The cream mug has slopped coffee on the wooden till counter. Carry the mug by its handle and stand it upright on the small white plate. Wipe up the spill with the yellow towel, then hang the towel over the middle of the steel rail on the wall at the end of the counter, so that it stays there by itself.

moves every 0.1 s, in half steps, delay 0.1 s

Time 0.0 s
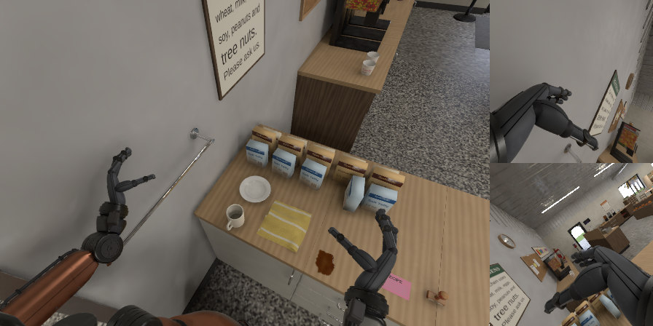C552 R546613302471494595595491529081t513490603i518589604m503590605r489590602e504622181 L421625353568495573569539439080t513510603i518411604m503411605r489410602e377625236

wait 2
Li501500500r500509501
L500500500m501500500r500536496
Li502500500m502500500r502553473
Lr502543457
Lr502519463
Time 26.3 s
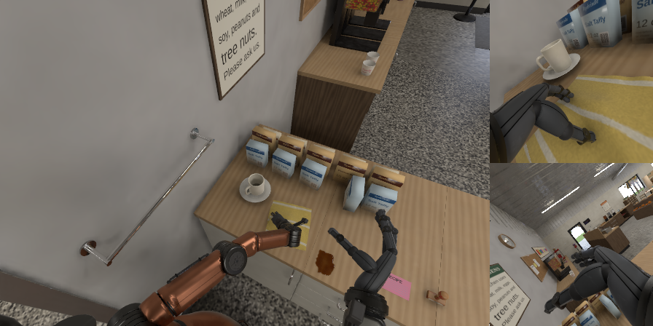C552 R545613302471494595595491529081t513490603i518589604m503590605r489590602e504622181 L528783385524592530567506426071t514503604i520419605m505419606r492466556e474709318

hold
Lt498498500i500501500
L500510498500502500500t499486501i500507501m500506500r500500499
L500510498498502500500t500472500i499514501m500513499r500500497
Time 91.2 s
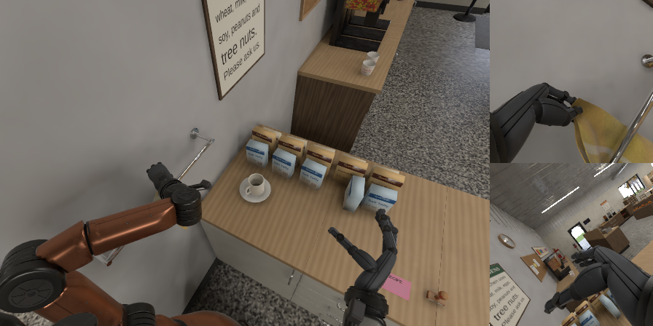C552 R546613302471495595595491529081t513490603i518589604m503590605r489590602e504622181 L429653359458579544553561441000t519461602i522450607m504468598r492464547e399614284

L573562460498498498500
L565570464i493525489
L555578468498498500500
L545586475
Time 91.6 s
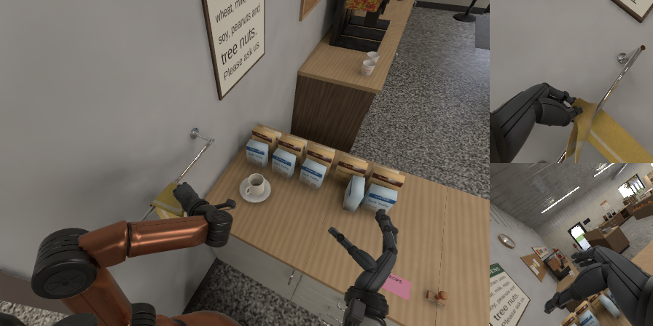C552 R546613302471495595595491529081t513490603i518589604m503590605r489590602e504622181 L444668351457580542554560441000t519461602i521450607m504468598r492464547e414614289

L530590483498498500500i494525488
L518592491
L504588498498498500500e559516518
L494584502498498500500
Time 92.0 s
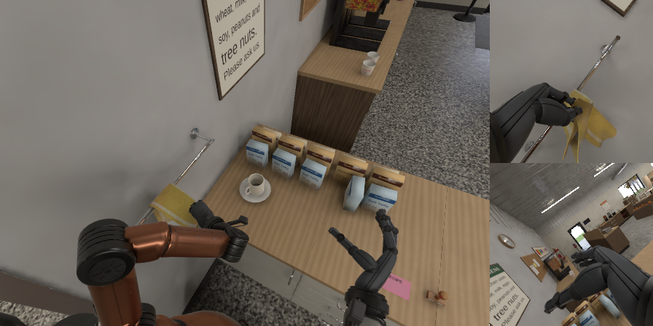C552 R546613302471495595595491529081t513490603i518589604m503590605r489590602e504622181 L448688349456580541555560442000t519461603i521451607m504468598r492464547e429617294

L486576506498498500500
L478570513
L472564517498498498500
L468556517
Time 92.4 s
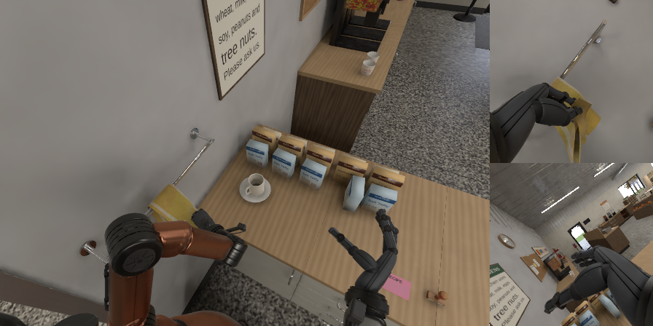C552 R546613302471495595595491529081t513490603i518589604m503590605r489590602e504622181 L444704351456580540556559442000t519461603i521451607m504468598r492464547e437622299

L465550519498498500500
L463544519
L463540521
L465538521
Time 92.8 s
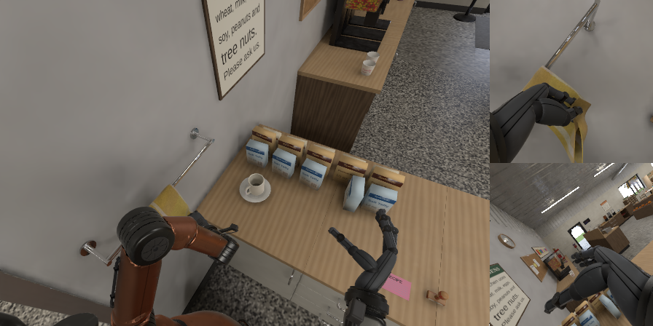C552 R546613302471495595595491529081t513490603i518589604m503590605r489590602e504622181 L436714355455581538556559442000t519461603i521451607m504468598r492464547e439626305

L468532517
L476522511500498500500
L488512504
L496504502
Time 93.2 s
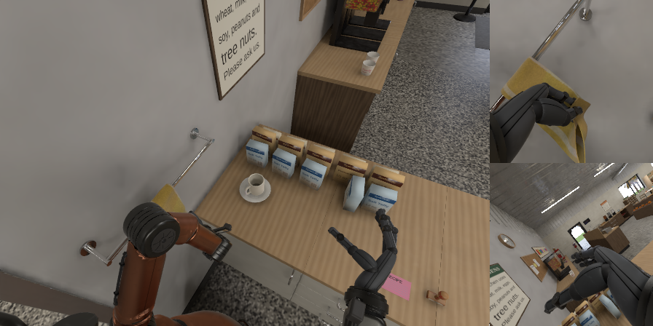C552 R546613302471495595595491529081t513490603i518589604m503590605r489590602e504622181 L431719358455581538557559442000t519461603i521451607m504468598r492464547e440628309

hold
hold
hold
hold
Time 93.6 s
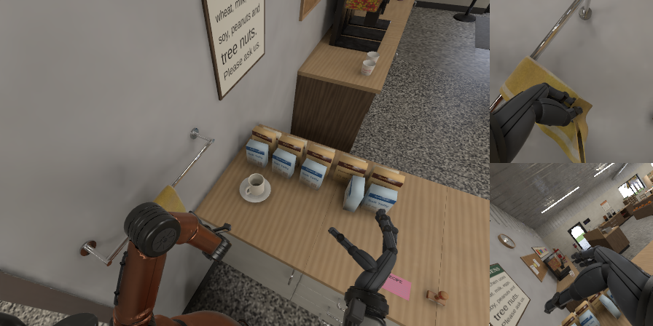C552 R546613302471495595595491529081t513490603i518589604m503590605r489590602e504622181 L431720358455581538557559442000t519461603i521451607m504468598r492464547e440628309

hold
hold
hold
hold
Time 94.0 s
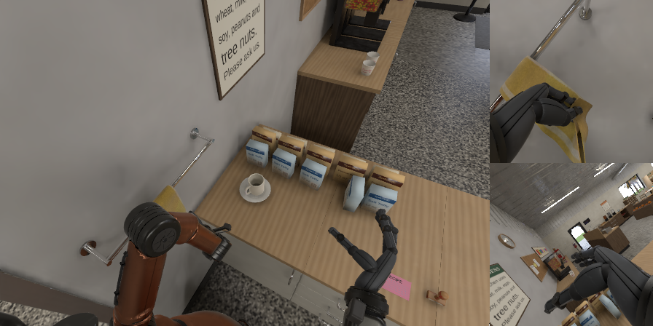C552 R546613302471495595595491529081t513490603i518589604m503590605r489590602e504622181 L431720358455581538557559442000t519461603i521451607m504468598r492464547e440628309

hold
hold
hold
hold
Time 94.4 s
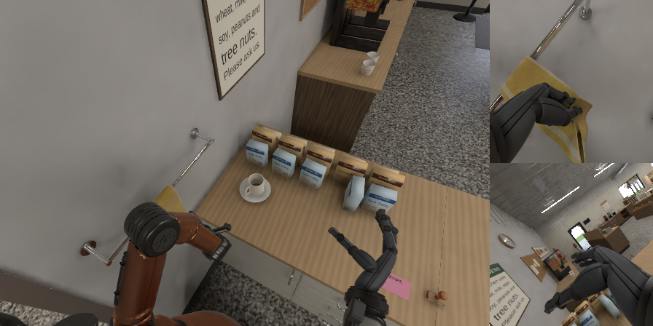C552 R546613302471495595595491529081t513490603i518589604m503590605r489590602e504622181 L431720358455581538557559442000t519461603i521451607m504468598r492464547e440628309

hold
hold
hold
hold
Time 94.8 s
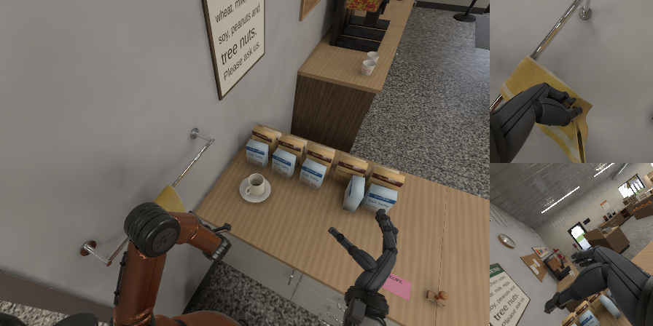C552 R546613302471495595595491529081t513490603i518589604m503590605r489590602e504622181 L431720358455581538557559442000t519461603i521451607m504468598r492464547e440628309

hold
hold
hold
hold
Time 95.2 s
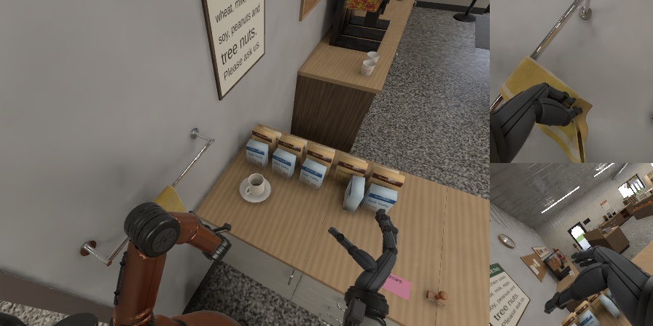C552 R546613302471495595595491529081t513490603i518589604m503590605r489590602e504622181 L431720358455581538557559442000t519461603i521451607m504468598r492464547e440628309

hold
hold
hold
hold
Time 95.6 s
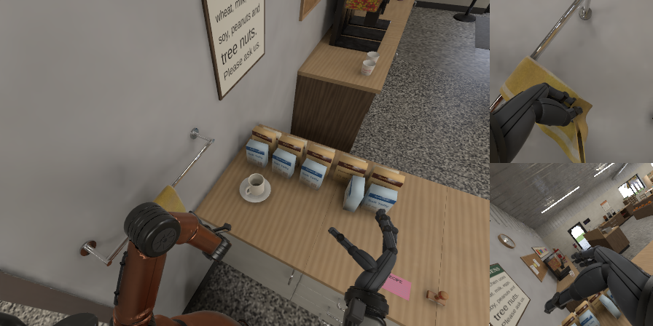C552 R546613302471495595595491529081t513490603i518589604m503590605r489590602e504622181 L431720358455581538557559442000t519461603i521451607m504468598r492464547e440628309

hold
hold
hold
hold
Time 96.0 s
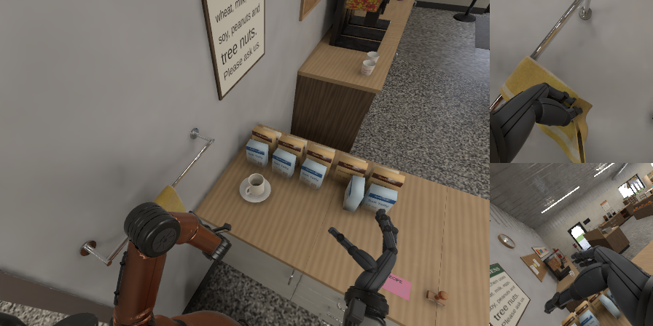C552 R546613302471495595595491529081t513490603i518589604m503590605r489590602e504622181 L431720358455581538557559442000t519461603i521451607m504468598r492464547e440628309

hold
hold
hold
hold
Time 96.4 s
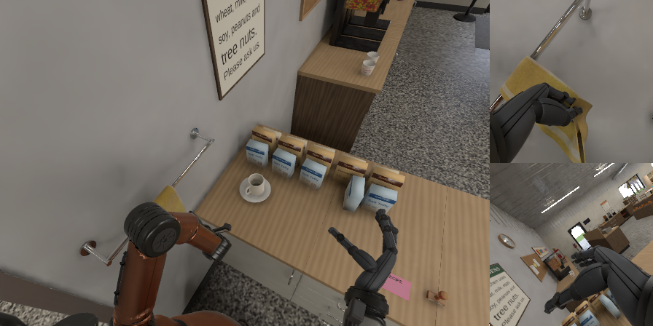C552 R546613302471495595595491529081t513490603i518589604m503590605r489590602e504622181 L431720358455581538557559442000t519461603i521451607m504468598r492464547e440628309

hold
hold
L508484498
L520468495
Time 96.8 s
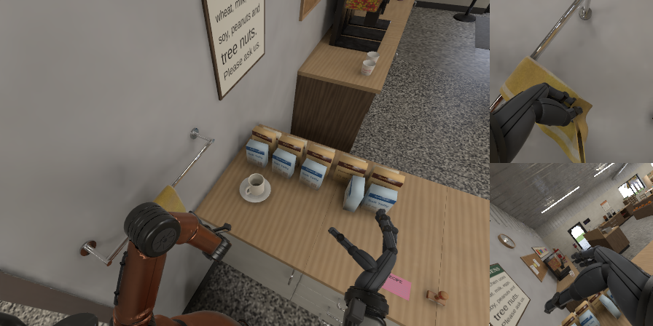C552 R546613302471495595595491529081t513490603i518589604m503590605r489590602e504622181 L432718358455581538557559442000t519461603i521451607m504468598r492464547e439628308

L532446491
L542428489
L546414489
L544404489
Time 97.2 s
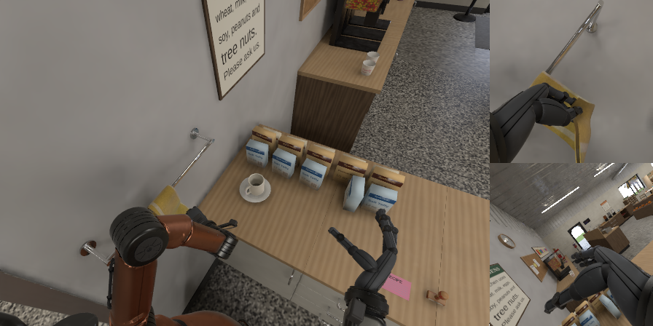C552 R546613302471494595595491529081t513490603i518589604m503590605r489590602e504622181 L440704356455581538557559442000t519461603i521451607m504468598r492464547e434622301

L536398491
L526394493
L514394496
L504392500
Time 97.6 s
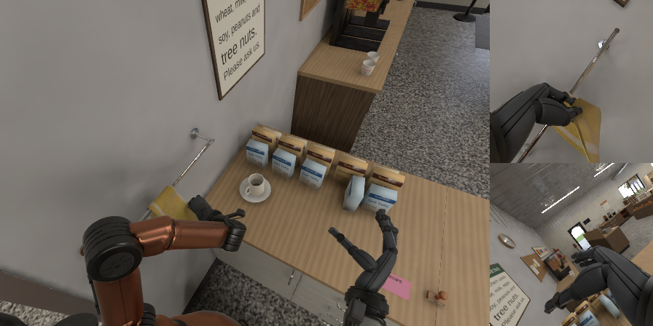C552 R546613302471494595595491529081t513490603i518589604m503590605r489590602e504622181 L446681354455581538557558442000t519461603i521451607m504468598r492464547e424616293

L492392506
L480394513
L469398519
L459402523500500502500
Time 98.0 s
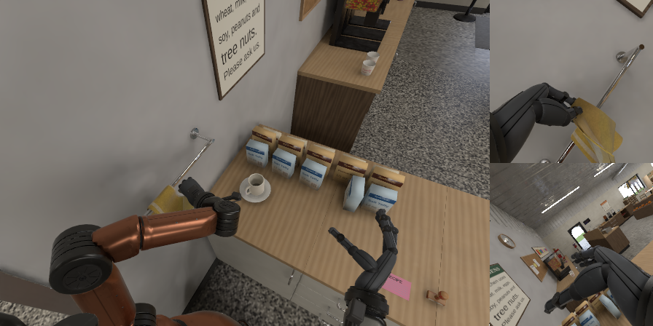C552 R546613302471494595595491529081t513490603i518589604m503590605r489590602e504622181 L442658357455581538557558442000t519461603i521451607m504468598r492464547e413614288

L451408527
L445414532
L435426538
L429444540
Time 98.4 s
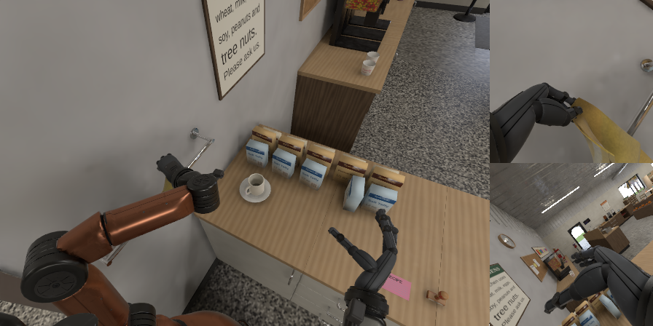C552 R546613302471494595595491529081t513490603i518589604m503590605r489590602e504622181 L430639364455581537556558442000t519461603i521451607m504468598r492464547e403614286

L435472536
L449500528
L470532515
L496558502
